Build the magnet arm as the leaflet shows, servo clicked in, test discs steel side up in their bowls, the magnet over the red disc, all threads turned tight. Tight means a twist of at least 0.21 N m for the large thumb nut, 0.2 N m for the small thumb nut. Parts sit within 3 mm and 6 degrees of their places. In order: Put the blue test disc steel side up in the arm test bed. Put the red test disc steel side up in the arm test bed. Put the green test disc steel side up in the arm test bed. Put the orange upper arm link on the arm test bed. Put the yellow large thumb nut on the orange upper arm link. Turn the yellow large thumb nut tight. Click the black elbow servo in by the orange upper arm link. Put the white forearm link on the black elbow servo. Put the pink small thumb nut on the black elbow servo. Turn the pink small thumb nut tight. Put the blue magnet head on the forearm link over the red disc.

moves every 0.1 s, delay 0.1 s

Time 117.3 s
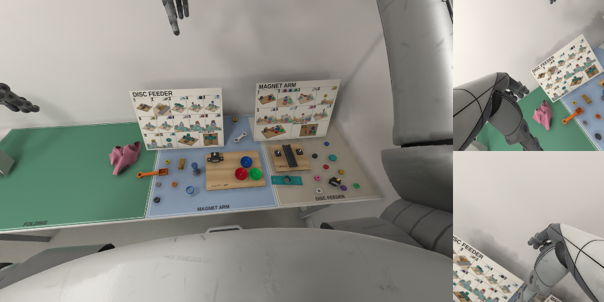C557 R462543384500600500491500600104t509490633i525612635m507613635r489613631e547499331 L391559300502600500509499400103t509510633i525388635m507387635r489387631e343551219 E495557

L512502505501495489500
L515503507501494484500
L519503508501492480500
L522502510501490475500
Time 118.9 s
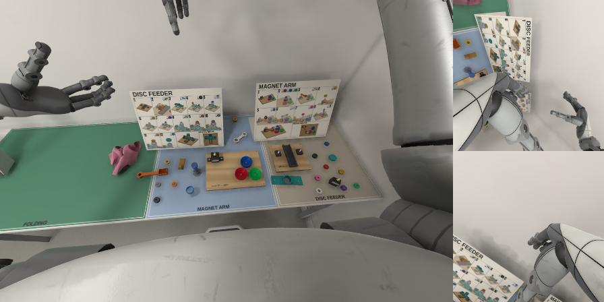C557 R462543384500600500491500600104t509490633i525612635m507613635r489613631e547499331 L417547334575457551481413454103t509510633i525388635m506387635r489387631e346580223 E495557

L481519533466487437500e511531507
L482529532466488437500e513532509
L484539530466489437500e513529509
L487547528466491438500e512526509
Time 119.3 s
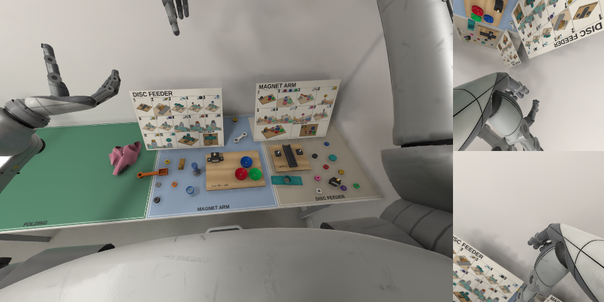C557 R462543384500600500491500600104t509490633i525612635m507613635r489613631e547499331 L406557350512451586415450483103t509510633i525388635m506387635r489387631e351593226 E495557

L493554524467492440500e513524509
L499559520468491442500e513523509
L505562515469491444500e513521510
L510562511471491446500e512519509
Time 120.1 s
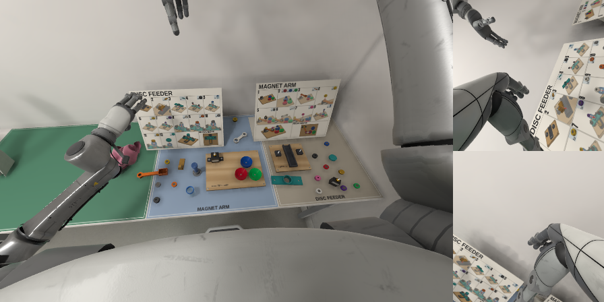C557 R461543384500600500491500600104t509490633i525612635m507613635r489613631e547499331 L409613364489558581451568445103t509510633i525388635m506387635r489387631e362612232 E495557

L522545495481489468500e509511509
L520539494483490473500e508509508
L519533493485491477500e507507507
L517527493488492482500e506506507
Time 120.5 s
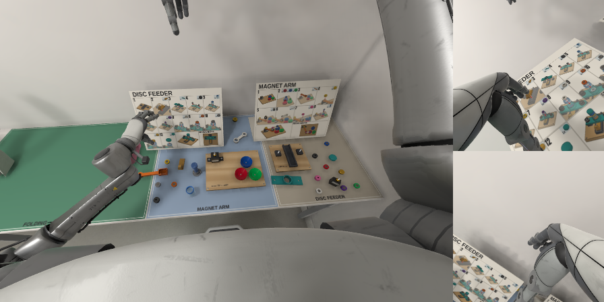C557 R461543384500600500491500600104t509490633i525612635m507613635r489613631e547499331 L418633361510578561493562422103t509510633i525388635m506387635r489387631e367618235 E495557

L514521494490493486500e505505506
L510515495492495490500e503503505
L507509496495497494500e502501504
L504504497498498497500e500500503
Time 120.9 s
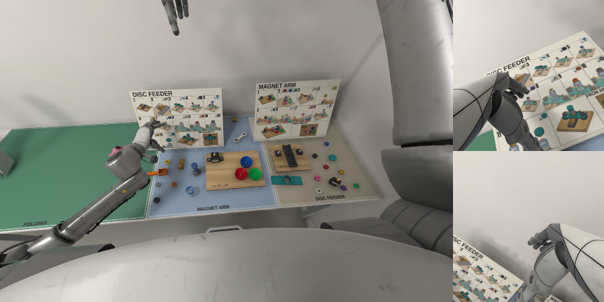C557 R461543384500600500491500600104t509490633i525612635m507613635r489613631e547499331 L424642359521583551513550414103t509510633i525388635m506387635r489387631e369620237 E495557

Le500500503
hold
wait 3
L502498499
L502498498
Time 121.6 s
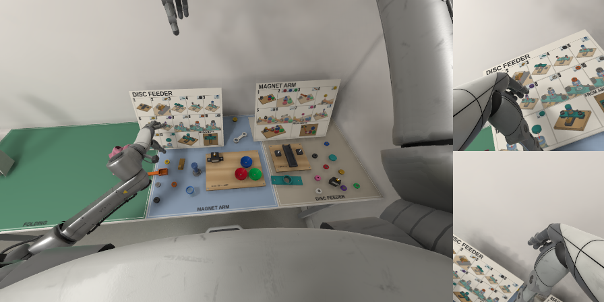C557 R461543384500600500491500600104t509490633i525612635m507613635r489613631e547499331 L424643358522583551514549414103t509510633i525388635m506387635r489387631e370621237 E495557

hold
hold
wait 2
Lr500507501
Lr499535497
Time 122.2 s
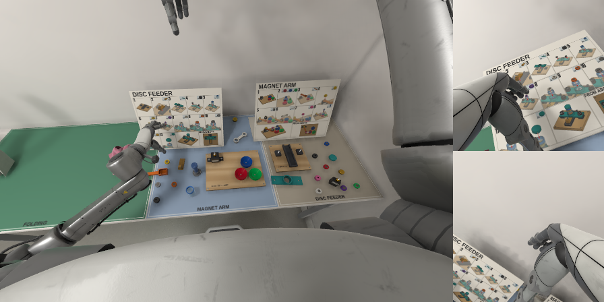C557 R461543384500600500491500600104t509490633i525612635m507613635r489613631e547499331 L425643358522583551514549414103t509510633i525388635m506387635r489387631e370621237 E495557

Li501500500r499565471
Lr500558448
Lr500531446
Lr501507472
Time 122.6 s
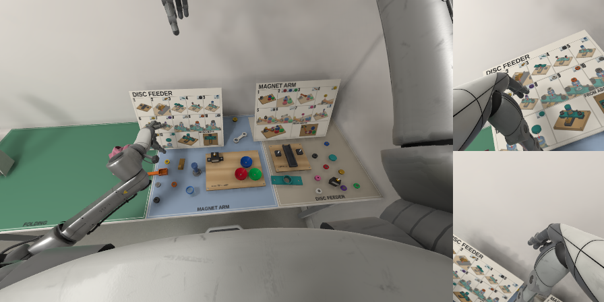C557 R461543384500600500491500600104t509490633i525612635m507613635r489613631e547499331 L425643358522583551514549414103t509510633i526388635m506387635r488455592e370621237 E495557

hold
Lr501500496
hold
R500501498499501502500
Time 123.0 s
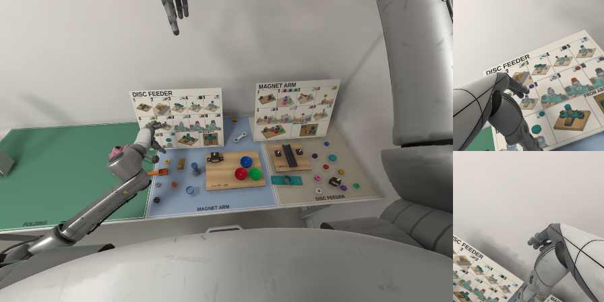C557 R461543384500600500491500600104t509490633i525612635m507613635r489613631e547499331 L425643358522583551514549414103t509510633i526388635m506387635r489457574e370621237 E495557

R498504497497502506500
R495508496495503511500
R493511494493504515500e511512507
R490513492490506520500e514515508
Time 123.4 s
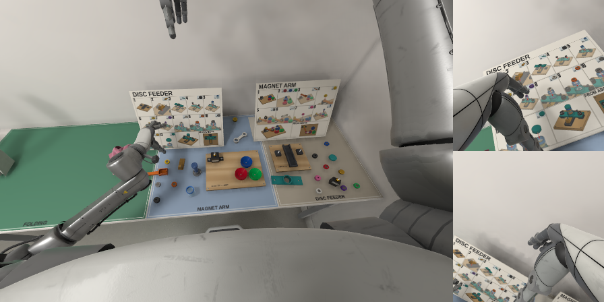C557 R459546383488599494495505600104t509490633i525612635m507613635r489613631e549501332 L425643358522583551514549414103t509510633i526388635m506387635r489456572e370621237 E495557

R488512490487509524500e519520509
R488511488483511528500e521525511
R488508487479514532500e526529511
R490504488474517535500e529532510
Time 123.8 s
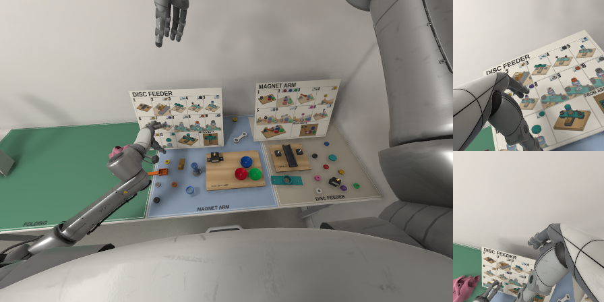C557 R451550378451584479504526596104t509490633i525612635m506613635r489613631e557509336 L425643358522583551514549414103t509510633i526388635m506387635r489456572e370621237 E495557

R494498490469520537500e533535508
R500492493465523538500e534539507
R507487498460525539500e537542504 L501498499
R515484505455527541500e540544500
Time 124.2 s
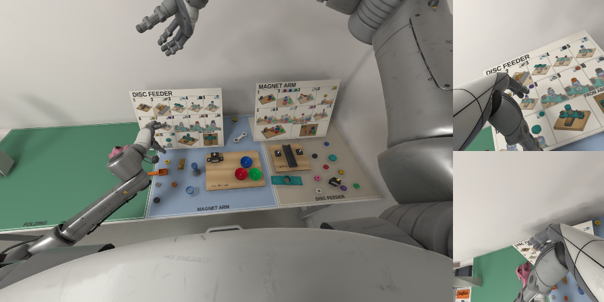C557 R447547374409532474505571571104t509490633i525612635m506613635r489613631e570522339 L425643358522583551514549414103t509510633i526388635m506387635r489456572e370621237 E495557

R526484512449528541500e542546496
R537486520445528541500
R548492527443529541500
R558501531440529541500
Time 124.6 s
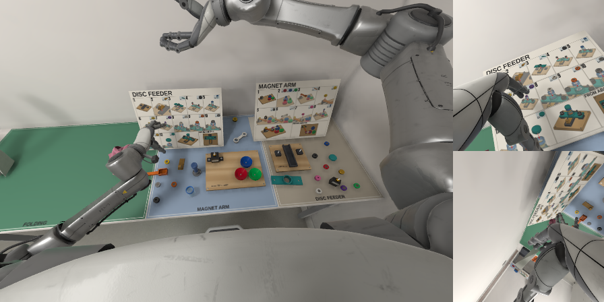C557 R458538384407468520468595506104t509490633i525612635m506613635r489613631e588539337 L424642358522583551514549414103t509510633i526388635m506387635r489456572e369620237 E495557

R567511532439528543500
R573522531439528543500
R577533528440528544500
R579543521441529544500e537536468
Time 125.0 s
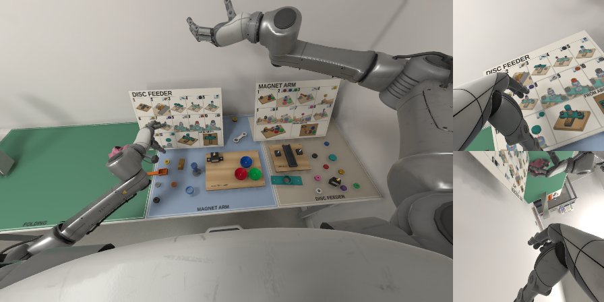C557 R490545401454474585414537465104t509490633i525612635m506613635r489613631e607555328 L424642358522583551514549414103t509510633i526388635m506387635r489456572e369620237 E495557

R579552513444529544500e535528466
R578558504448531543500e533525464
R578563496452533541500e531522462
R579567488456536538500e529513462
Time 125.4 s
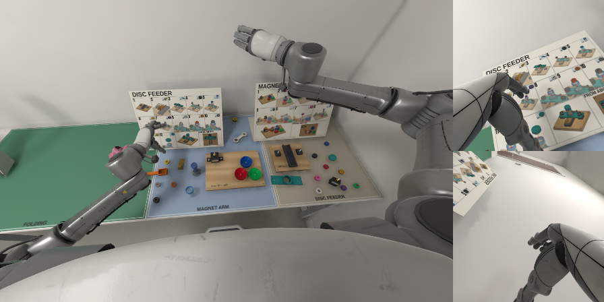C557 R525571406494538592409459511104t509490633i525612635m506613635r489613631e623567313 L424642358522583551514549414103t509510633i526388635m506387635r489456572e369620237 E495557

R580568480460538534500e527506462
R580567472463540529500e526500462
R578563464468541524500e523495464
R572557458473540519500e519491468
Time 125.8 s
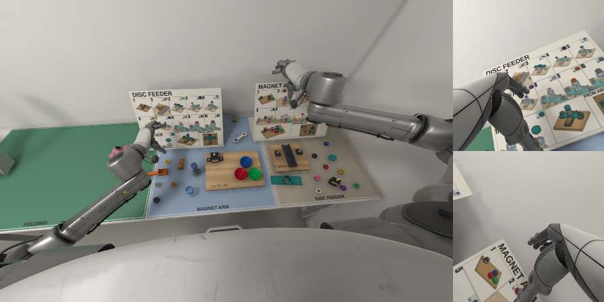C557 R560603395505584554462452579104t509490633i525612635m506613635r489613631e636570295 L424643358522583551514549414103t509510633i526388635m506387635r489456572e369620237 E495557

R564549454476539514500e516490472
R556540453480536510500e512489477
R548532455484532507500
R540525459487527504500
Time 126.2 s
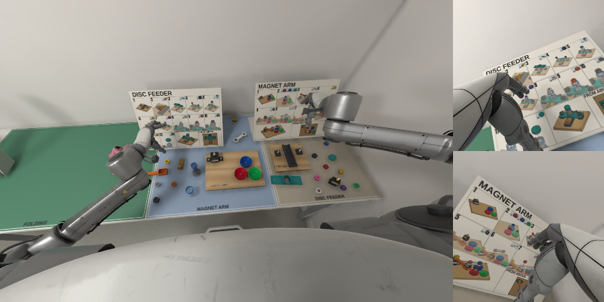C557 R587624374505598521520479596104t509490633i525612635m506613635r489613631e644565281 L424642358522583551514549414103t509510633i526388635m506387635r489456572e369620237 E495557

R533519464489522502500
R525513472492517500500
R516508480495512499500
R509504488497507499500
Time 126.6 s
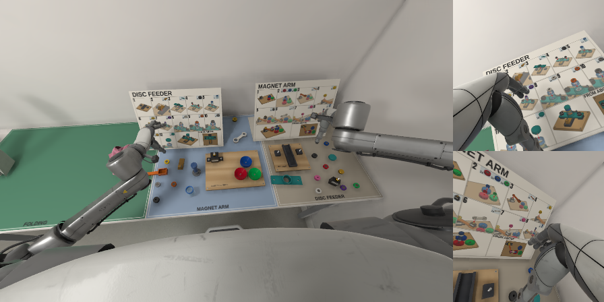C557 R600632360505600506549492587104t509490633i525612635m506613635r489613631e647562274 L424642358522583551514549414103t509510633i526388635m506387635r489456572e369620237 E495557

hold
R500499498
hold
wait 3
R499498498
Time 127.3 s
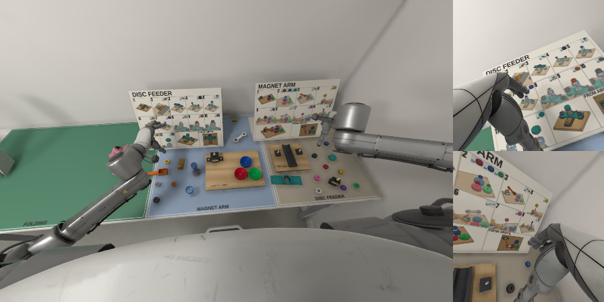C557 R602632358506600504552494585104t509490633i525612635m506613635r489613631e647561273 L424642358522583551514549414103t509510633i526388635m506387635r489456572e369620237 E495557

hold
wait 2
Rm500499500
Ri497500500m499484499r500491501
Ri494500500m498457486r499460495
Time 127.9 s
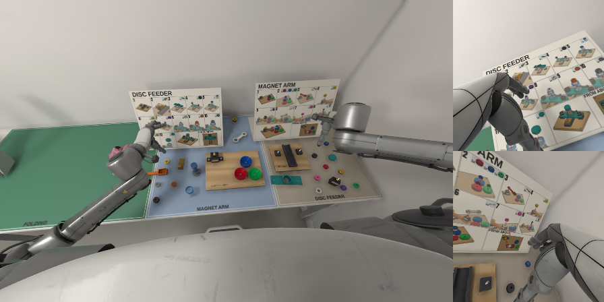C557 R602632358506600504552494585104t509490633i525612635m506612635r489613631e647561273 L424642358522583551514549414103t509510633i526388635m506387635r489456572e369620237 E495557

Ri493500500m500441462r500434467
Ri494500500m501454449r500444446
Rm502478461r502472451
hold
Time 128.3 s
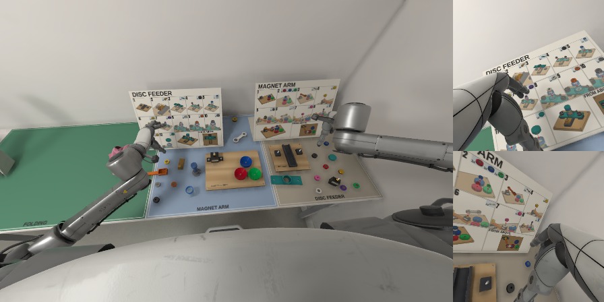C557 R602632358506600504552494585074t509490633i517612634m506549591r489544590e647561273 L424642358522583551514549414103t509510633i526388635m506387635r489456572e369620237 E495557

Rm500499494r501498492
Rm500500498r500500495
Rr500501496
hold
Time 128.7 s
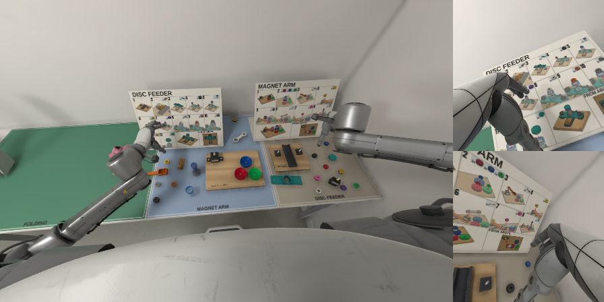C557 R602632358506600504552494585074t509490633i516612634m506547580r489542573e647561273 L424642358522583551514549414103t509510633i526388635m506387635r489456572e369620237 E495557

hold
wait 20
R506503502499501500500t501505501i500492502 L496505494497500501500t501495501i500504501m500503500
R513509505499502501500t501508501i500489501 L492512489493499502500t501492501i500507501m500507500
R520515509500502501500t502511501i500487501 L487519483490499504500t502489500i500510500m500510500
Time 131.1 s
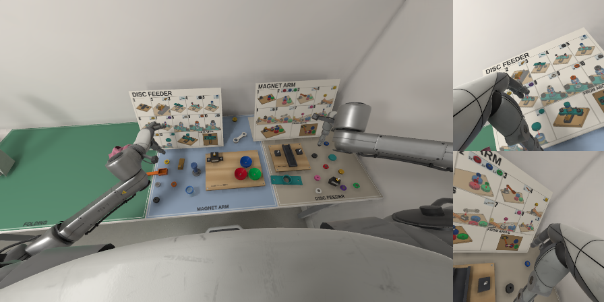C557 R604633359506600503553495585069t509493634i516608635m506547580r489544572e647561273 L423644357521585548514546412101t509507634i526390636m506389635r489456572e368620237 E495557

R527520512500503501500t502511500i500489499 L484523478487498505500t502490500i500510500m500511500
R532524515500504501500t502509500i500490496e499507501 L481525474485498506500t502490500i500510500m500511500
R535526517500504502500t502509496i500490492 L477524471484498506500t502491500i500510500m500511500
R537527517500504502500t502509493i500490490 L475518467483498506500t502490500i500510500m500511500
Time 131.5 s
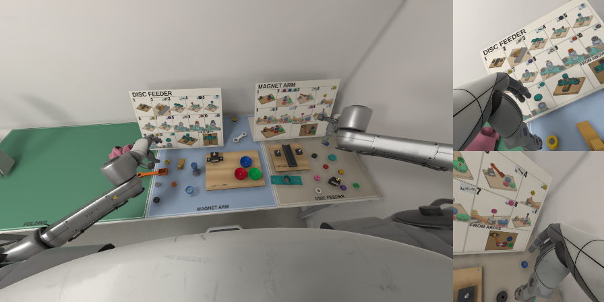C557 R616643365504600501557497582047t511506634i516591633m506547580r489544572e647564273 L415655346513594530514529405075t511494634i526403636m506403635r489456572e362613235 E495557

R538528517500504501500t502510490i500490492 L474511466483498507500t502489500i500510500m500511500
R536528517500504501500t503510491i501490496 L477507469485498506500t502490500i500510500m500511500e481469501
R534527516500504501500t502510495i500496499 L481507475487498505500t502491500i500510500m500506500
R528524513500503501500i500497500 L488509486490499504500t500492499i500504499m500505499r500500499
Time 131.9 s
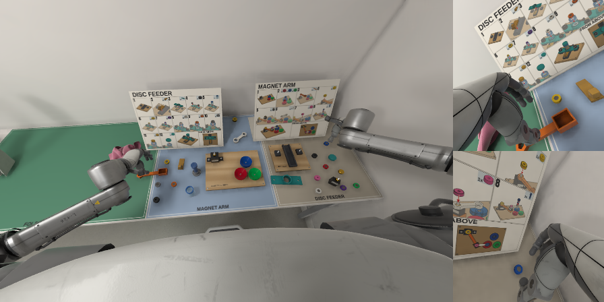C557 R632656373501600499562500579028t514519623i517579624m506547580r489544572e645570275 L404661332504600508515508401049t513482634i526416636m506417635r489456572e353600233 E495557

R521522509501502501500t499502502i501494498m500500499r500500499 L495511495493500503500t500502500i500502500m500501500
R512518505501502500500t499494502i500499499m501500500r500500499 L499507498t500501500i500502500m500503500
R504514501t500497499r500499500 L500502499t500499500i500502500m500501500
R500507499t500501498m500500501r500500501 Lt501482497i499508498m500508498r500500498
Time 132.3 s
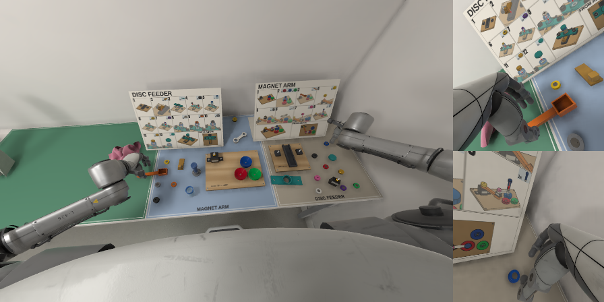C557 R640665376499600499564501577025t514520624i517575623m507547580r489544571e642577277 L402665329500600500515500401043t514480634i526421636m506420635r490456571e352598234 E495557

Ri500501501 Lt500500501i500501500m500501500r500500501
R500499499t501504500 Lt499500500i500501500m500501500r500500501
Rt501508498i501493498m500500499r500500499 Lt499507501i500496501m500497501
Rt501516496i502484494m500500496r500500497 Li500498500
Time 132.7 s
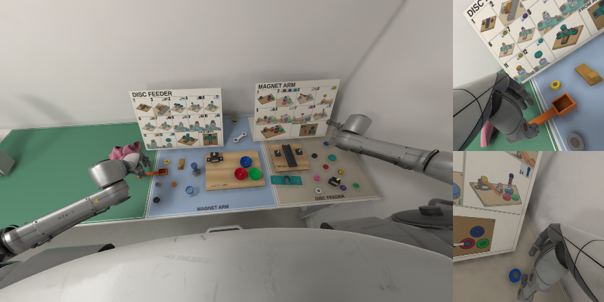C557 R640667376500600500565500576023t515523623i517577624m507547581r489543572e642579277 L402665329500600500515500401036t514475634i525423635m506422635r490457571e352598235 E495557

Rt500501500i500499500m500500499r500500499
R499499499t499496501i499507502m500500501r500500501 L499500499
hold
Ri499504501 L499500499
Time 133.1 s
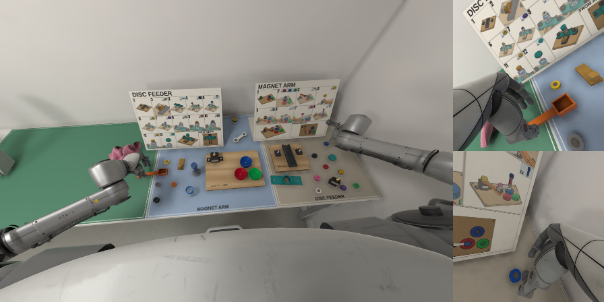C557 R640667377500600500564500576018t516527622i517575623m507547579r489543571e642579277 L402665329500600500515500401038t514476634i525422635m506421635r489456571e352598235 E495557

hold
hold
R496504496500501500500
R493509493
R493513493
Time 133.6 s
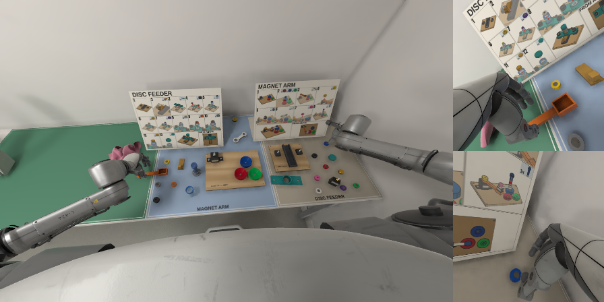C557 R639668376500600500565500576021t516525622i517577623m507547580r489543572e642580277 L402665329500600500515500401038t514476634i525422635m506421635r489456571e352598235 E495557

R496514495e497508500
R498513497e496509502
R499511498e496508502
R499509499
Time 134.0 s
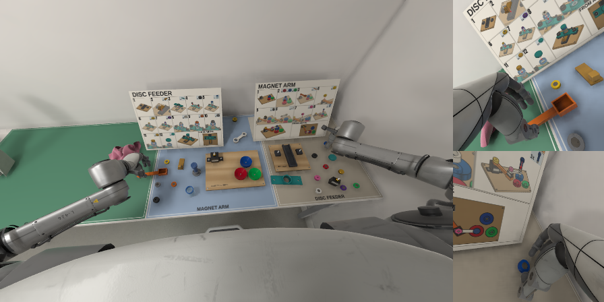C557 R638674374500600499565500576021t516525622i517577623m507547580r489543572e640584277 L402665329500600500515500401038t514476634i525422635m506421635r489456571e352598235 E495557

R500505499
R499503498
R499503498500500500500i500501501
hold
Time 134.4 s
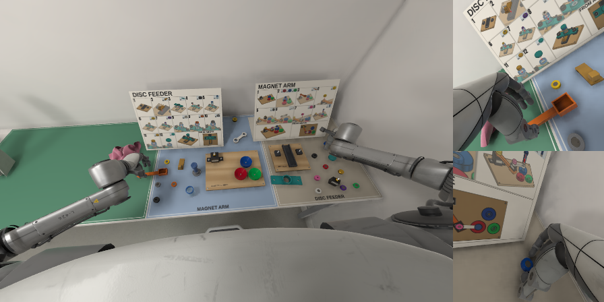C557 R638676374500600500565500576020t516525622i517576623m507547580r489543572e640585277 L402665329500600500515500401038t514476634i525422635m506421635r489456571e352598235 E495557

hold
R499500498t500499501
R498497498i500501502
hold
R499499499
